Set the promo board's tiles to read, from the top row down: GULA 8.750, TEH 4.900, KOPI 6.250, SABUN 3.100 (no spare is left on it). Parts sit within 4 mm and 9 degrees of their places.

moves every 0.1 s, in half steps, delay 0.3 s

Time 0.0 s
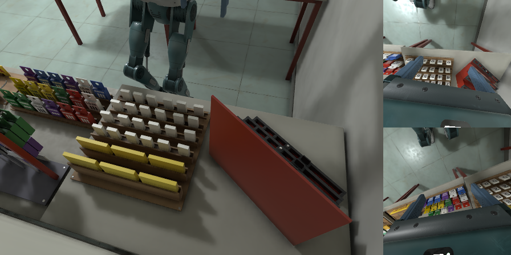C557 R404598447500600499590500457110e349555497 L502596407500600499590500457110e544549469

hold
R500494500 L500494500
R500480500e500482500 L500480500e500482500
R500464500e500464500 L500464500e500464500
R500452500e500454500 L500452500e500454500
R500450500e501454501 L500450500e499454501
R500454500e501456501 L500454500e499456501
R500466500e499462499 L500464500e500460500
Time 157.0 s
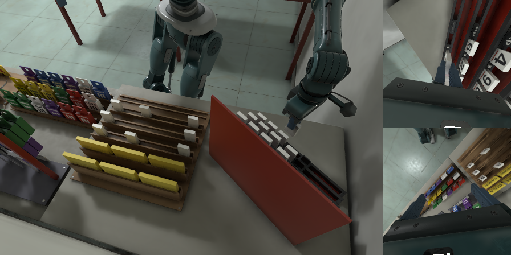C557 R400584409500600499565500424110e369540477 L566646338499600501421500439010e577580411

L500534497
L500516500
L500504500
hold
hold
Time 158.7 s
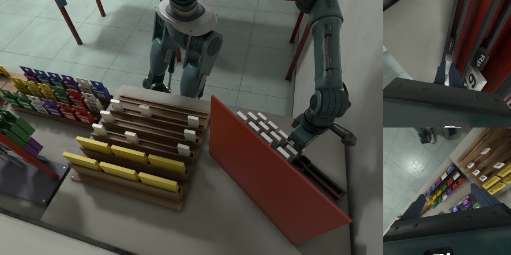C557 R400584409500600500565500424110e369540477 L571664331500600500421500439010e574584402

L500500500500500500500
hold
hold
hold
L500486500
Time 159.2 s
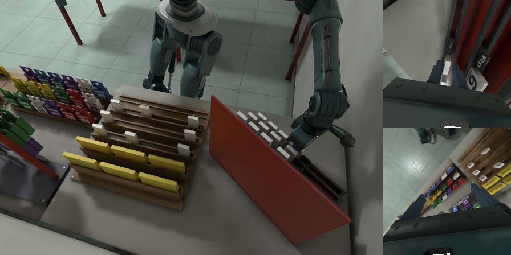C557 R400584409500600500565500424110e369540477 L570665331500600500421500439027e574584402

L497470500
L485446508
L468426517500500500507e512486528
L447420530e514486535
L433424539e512484534
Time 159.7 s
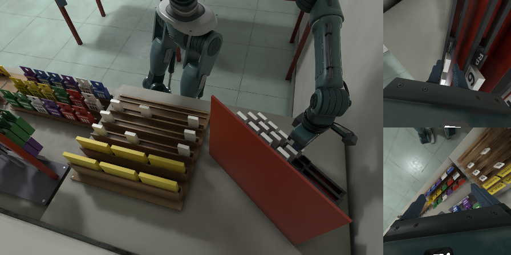C557 R400584409500600500565500424110e369540477 L570661331500600500421500439027e574583403

L424428543500498500500e509488528
L418434544501496501500e506490520
L414440540501492501500e503492508
L408442534501490501500e498496493
L402446526501486501500e494496475
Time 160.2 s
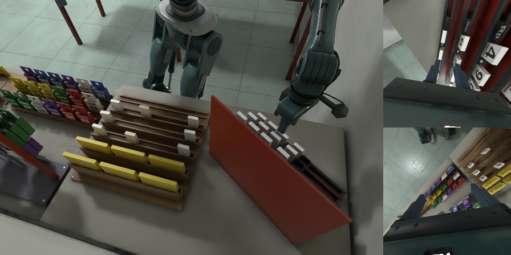C557 R400584409500600500565500424110e369540477 L556642339500600500421500439034e577579411

L399452520501486501500e487496458
L394458513501484501500e481496444
L394462505500482500500e472492427
L391472496500480500500e465488418
L388484491501480501500e456488412
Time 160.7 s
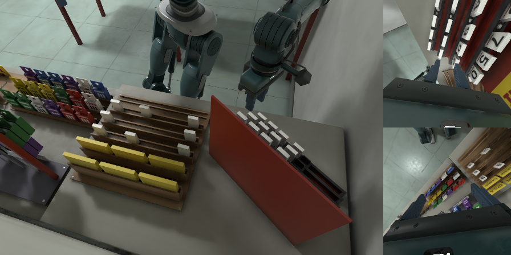C557 R400584409500600500565500424110e369540477 L532627347500600500427500431034e577578408

L388492485501478501500e441486408
L389500481500478500500e435488409
L390506477500478500500
L390514477500478500500
L392516472499480501500
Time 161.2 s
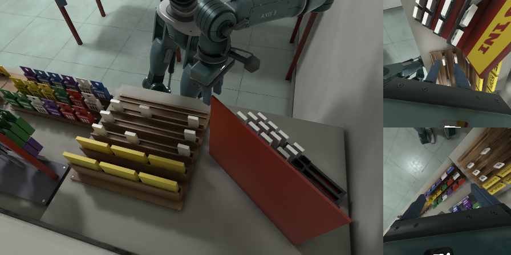C557 R400584409500600500565500424110e369540477 L503620347500600501441501420034e566575386

L393520471499480501500
L393524471499482501500
L394524469500484500500
L396526468500486500500e398492459
L394528467499486501500e397498464
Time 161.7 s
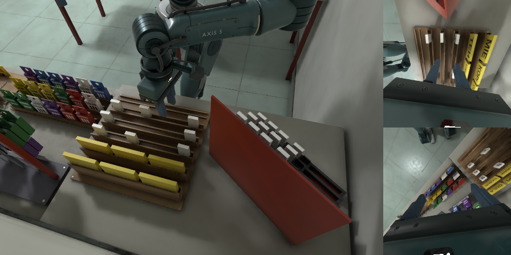C557 R400584409500600499565500424110e369540477 L474623340500600500457500410034e545572366

L396528465497490500500e396502474
L397530466499492501500
L397530466
L397530466499498501500
L397532466
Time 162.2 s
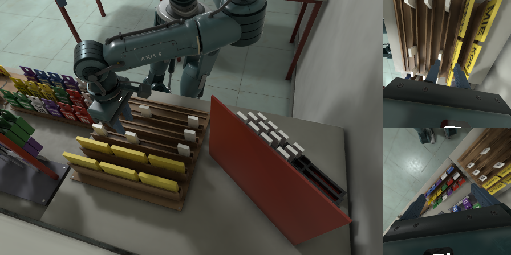C557 R400584409500600499565500424110e369540477 L446630332501600501469501405034e517571355

L400532466
L411532469
L424530473
L451526482
L476518488
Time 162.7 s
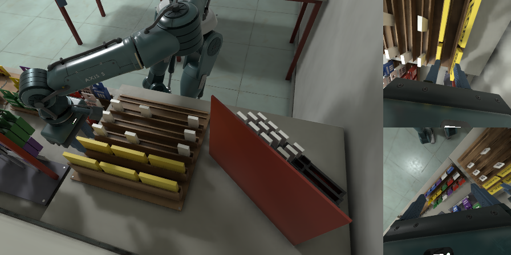C557 R400584409500600500565500424110e369540477 L419638324500600501472501404034e486576355

L494510492
hold
hold
hold
L500506500
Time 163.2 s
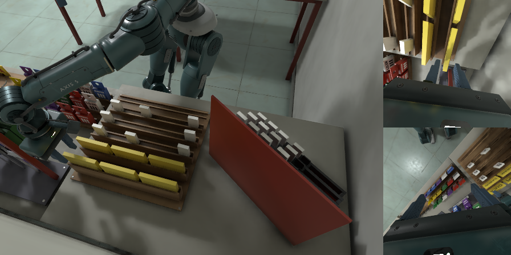C557 R400584409500600500565500424110e369540477 L407644320500600501471501404034e468580362

L500512500
L500520500
L500524500
L500522503
L499512501
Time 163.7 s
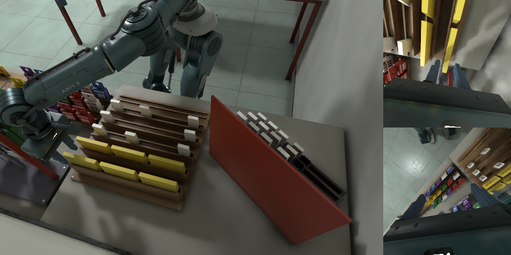C557 R400584409500600500565500424110e369541477 L407646320500600500471500404034e468581362

hold
L500502500
hold
L501500499499500499466
hold
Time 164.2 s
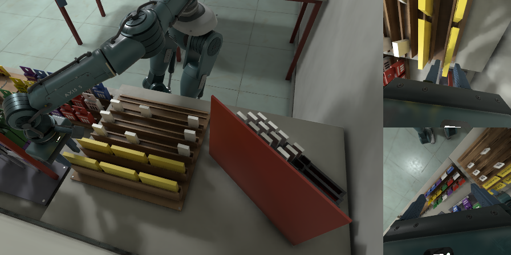C557 R400584409500600500565500424110e369541477 L407650320500600500471500404034e467583363

L500500500500500500500
hold
hold
hold
hold
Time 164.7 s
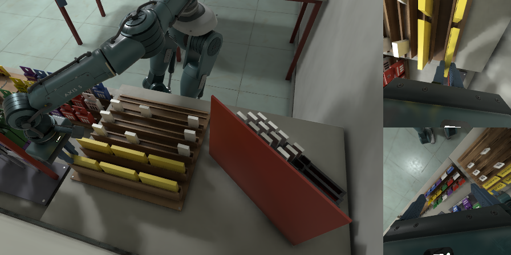C557 R400584409500600500565500424110e369541477 L407650320500600500471500404011e467583363

hold
L500486500
L500470500e511476494
L503440503
L510416507
L527404515
L543406524
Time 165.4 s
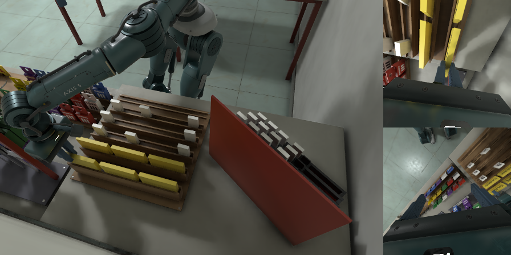C557 R400584409500600500565500424110e369540477 L407647320500600500471500404010e468581362

L560414532
L572426540501502499500e596460480
L581440546500504500500e601468485
L587452551501506501500e606482492
L592464554501508501500e605492500
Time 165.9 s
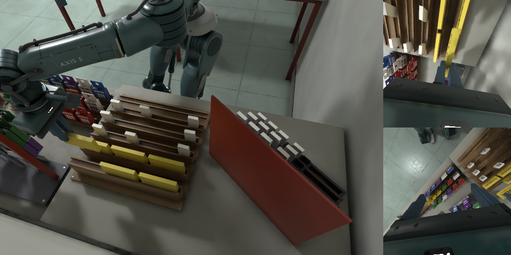C557 R400584409500600500565500424110e369540477 L416624324500600499471499404010e484570356

L595470554500510500500e605492508
L595478554500512500500
L595482554499514501500
L598486553499514501500
L601488551499516501500
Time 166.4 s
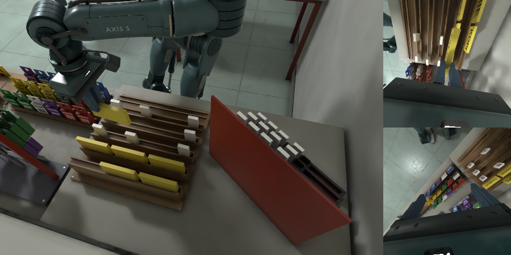C557 R400584409500600500565500424110e369541477 L439612337499600498465498406010e512565355

L600488545499516501500
L603490539499518501500
L606492531497518500500
L608492522497518500500
L609492509497520503500
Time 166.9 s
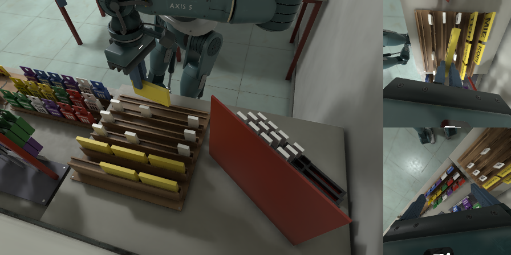C557 R400584409500600500565500424110e369541477 L465608350496600496454494412010e540568363

L607492494497520503500
L607496477496518502500e556532577
L602498459496516502500e543518568
L593502442497516503500e531498551
L584502428497516500500e522484535
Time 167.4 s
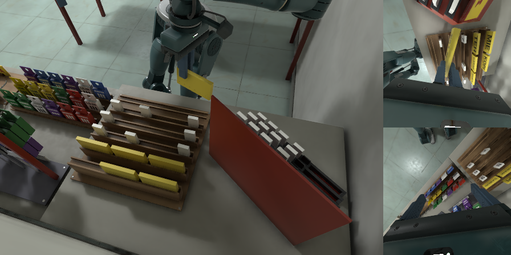C557 R400584409500600500565500424110e369541477 L493606354493600493439490421010e563576383

L577502418496516502500
L571500413496514502500
L571502413497512500500
L568498410494512500500
L569496411494510500500e482498469
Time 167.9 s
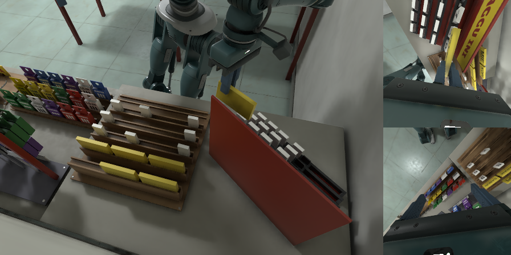C557 R400584409500600499565500424110e369540477 L517606339490599492429487431010e571576395

L571494413497506500500e475500460
L572488414499504499500
L571486416
L571488419499502499500
L567500423
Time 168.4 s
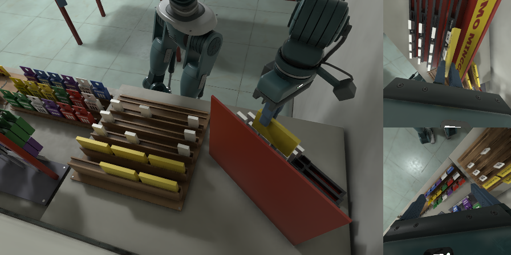C557 R400584409500600499565500424110e369540477 L536606316487599491423485439010e567575388

L552532433
L532564445
L514576461
L502574477
L495556487
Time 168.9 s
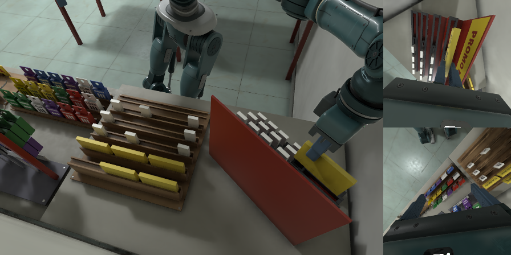C557 R400584409500600499565500424110e369540477 L553607297487599492422484440010e555571374

L494536495
L496516499
hold
hold
hold
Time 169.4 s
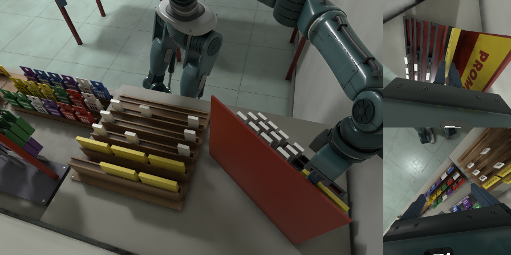C557 R400584409500600500565500424110e369540477 L555623291488599491422485440010e551572370

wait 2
L496502502
L493506504500498500500
L494508503
L499508501
L497510500
L500512500
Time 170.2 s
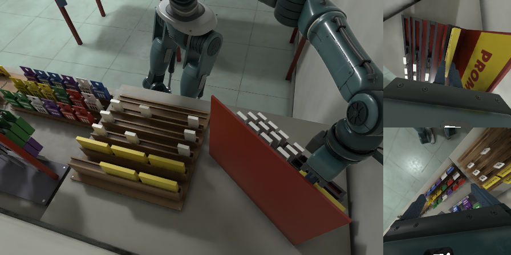C557 R400584409500600500565500424110e369540477 L554624291488599491422485439010e552572371

L500512500
L500510500
L501502499500500500500
hold
hold
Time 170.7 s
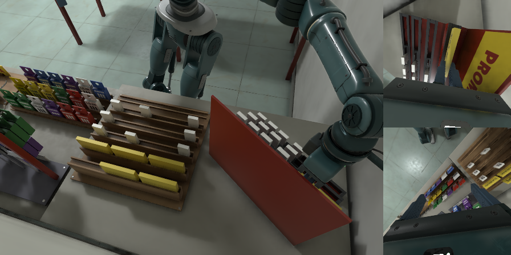C557 R400584409500600499565500424110e369540477 L554627291487599490422484439010e552572371

hold
hold
hold
L499498499500500500510
L500498500500500500508
hold
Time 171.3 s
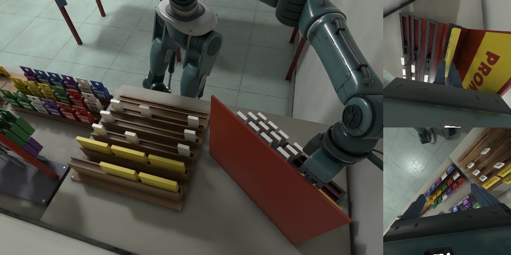C557 R400584409500600500565500424110e369540477 L554627291487599490422484439010e552572371

hold
hold
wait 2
L494500497496500504500
L490500493491500513500
L490500493491500513500
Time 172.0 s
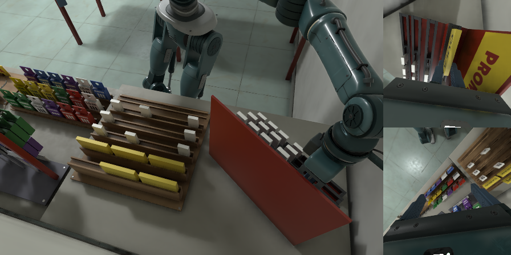C557 R400584409500600500565500424110e369540477 L554627291487599490422484439018e552572371

hold
hold
L501498501500500500509
L503486503
L502474507
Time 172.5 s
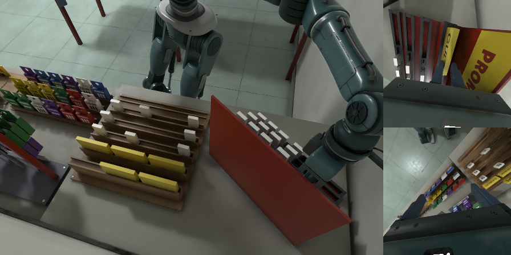C557 R400584409500600500565500424110e369540477 L552627290480597485424475440018e554572373

L491472527
L475478553500500500507
L459484576
L446490592501498501500
L441494601503494500500e552494579
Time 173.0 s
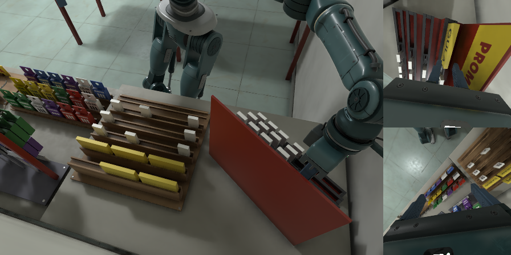C557 R400584409500600500565500424110e369540477 L551622294480597485424475440031e557571376

L441496601504490498500e540500568
L439498600507484498500
L438500598508480497500
L435502598510478495500
L431500594510476495500
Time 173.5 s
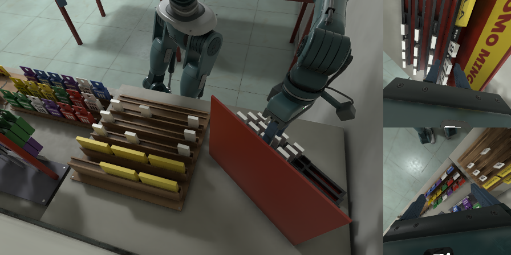C557 R400584409500600500565500424110e369540477 L537619318483597485427477436034e572570395

L425498589510472495500e500490506
L419498578511472494500e492498482
L407498555511472494500
L399500529511472494500
L397506493511474494500
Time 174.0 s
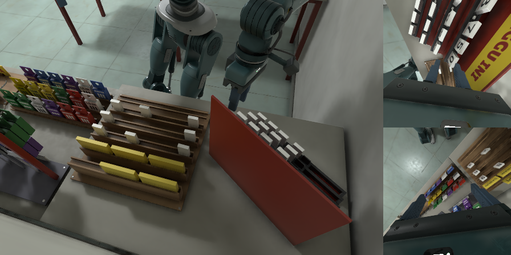C557 R400584409500600500565500424110e369540477 L519619343490599489442485420034e575567404

L398514465510476495500
L405524446508478497500
L415534436506480497500
L423542430503486497500
L430548426503490497500
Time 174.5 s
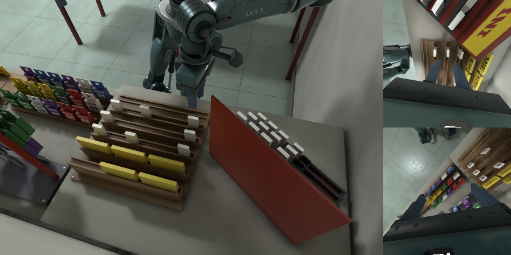C557 R400584409500600500565500424110e369540477 L493621343497600496462496408034e563568383

L433556426
L440566430
L456570445
L470570461e460518484
L487554479e476510491
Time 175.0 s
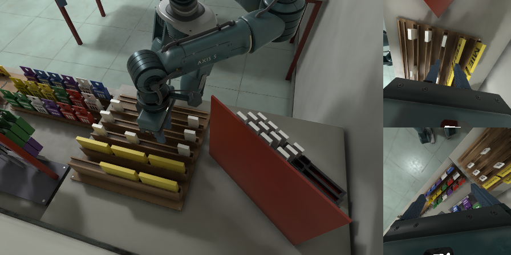C557 R400584409500600499565500424110e369540477 L473633325500600500472500404034e541575363

L497534492
L503518497
L501506499
hold
hold
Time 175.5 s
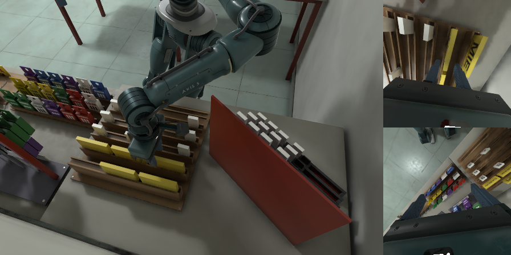C557 R400584409500600499565500424110e369540477 L468647318500600500472500404034e530580359

hold
L500506500
L499516501
L499524501
L500526500
L500522500
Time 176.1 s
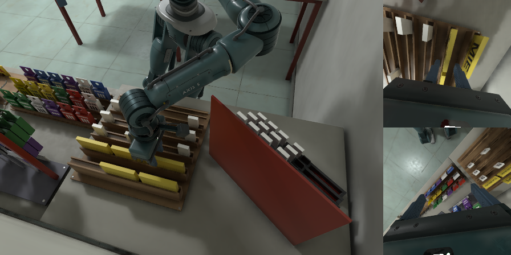C557 R400584409500600500565500424110e369540477 L468648318500600500471499404034e530580359

L501514501
hold
L500502500
L500500500500500500466
hold
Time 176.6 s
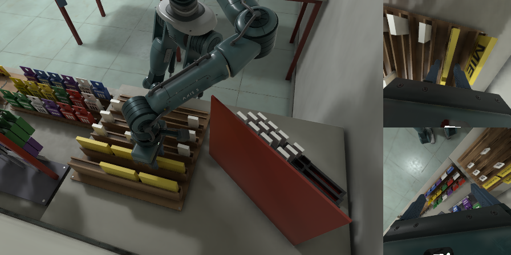C557 R400584409500600500565500424110e369540477 L468653318500600500471500404034e529582359

L500500500
hold
hold
hold
hold
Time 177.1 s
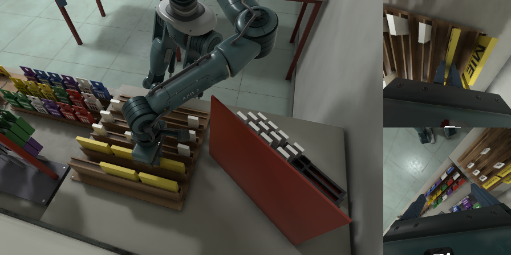C557 R400584409500600500565500424110e369540477 L468653318500600500471500404011e529582359

hold
L500486500
L500468503
L506440517
L515420533
L524412553
L529414568
L534420578500504500500
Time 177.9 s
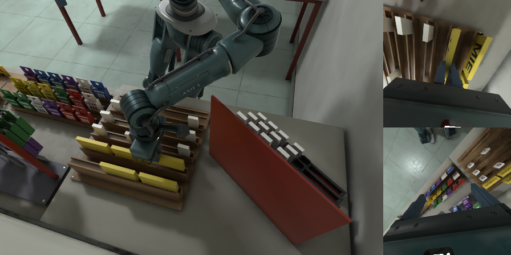C557 R400584409500600500565500424110e369540477 L468647320500600499471499404010e531580359

L537424581501508499500
L541426579503512500500
L548428578503514500500
L564432566501516501500
L581440548501520499500e567490560
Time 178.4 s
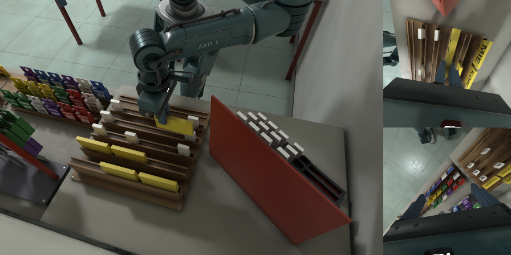C557 R400584409500600500565500424110e369540477 L476625337500600498469498405010e546573366

L597456517501522499500
L604474488501522499500
L605490461501524501500
L602502444500524500500
L598508436500524500500e521500533
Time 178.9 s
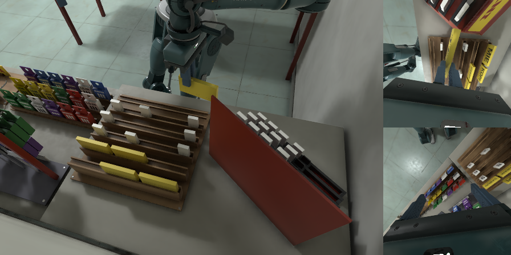C557 R400584409500600500565500424110e369540477 L495609351500600499454499411010e562569381

L596508433499524499500e510504518
L594508429499524499500e504504507
L592506425499522499500
L590502422499520499500
L587500422499518499500
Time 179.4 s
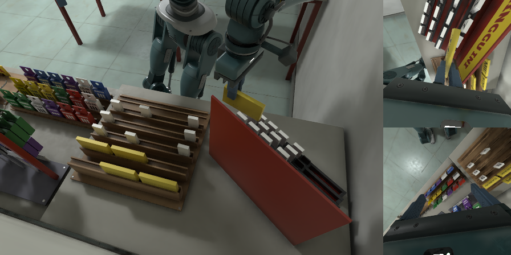C557 R400584409500600499565500424110e369540477 L521609338499600500436499423010e570569393

L585496418499516499500
L582498415499512499500
L578514417499508499500
L571536421
L557564436497502497500
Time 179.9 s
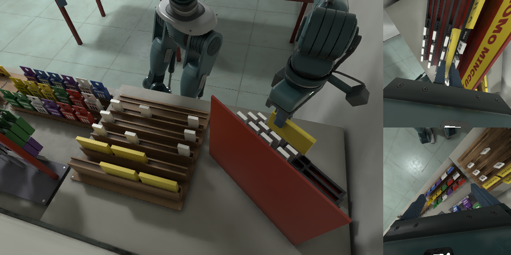C557 R400584409500600499565500424110e369540477 L545609318499600500424499435010e567568388

L542588452
L527594471
L512586484
L504562493
L501538499500500500500
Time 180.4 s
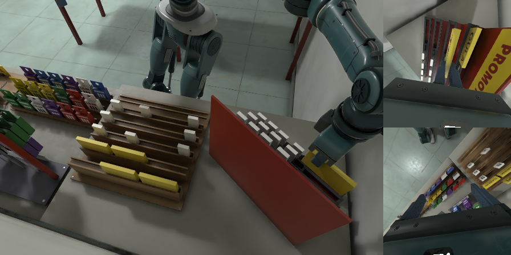C557 R400584409500600499565500424110e369540477 L562621300499600500421499439010e556570375

L500518500
hold
hold
hold
L497500500
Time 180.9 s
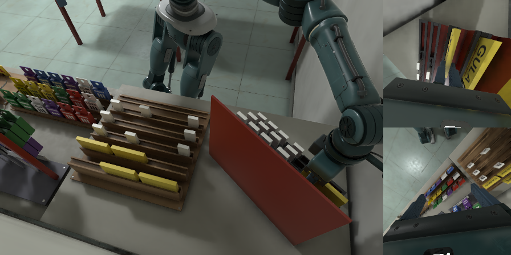C557 R400584409500600499565500424110e369540477 L564636298499600499421499439010e553572372

L496504502
L496510502
L499512501
L500512500
L500510500
L499512499
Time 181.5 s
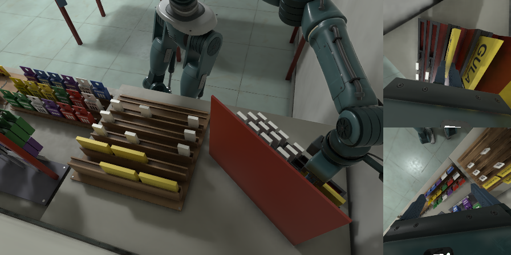C557 R400584409500600500565500424110e369540477 L563637298499600500421499439010e553572372

L499512499
L499510499
hold
L499502499500500500517
hold
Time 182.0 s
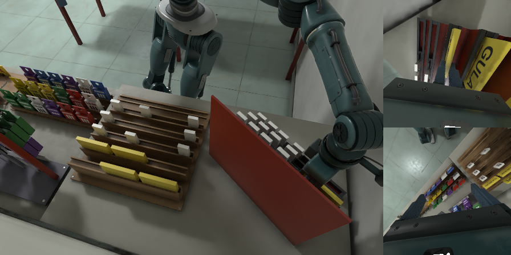C557 R400584409500600500565500424110e369540477 L563640298499600500421499438010e552572372

hold
hold
hold
hold
L500486500
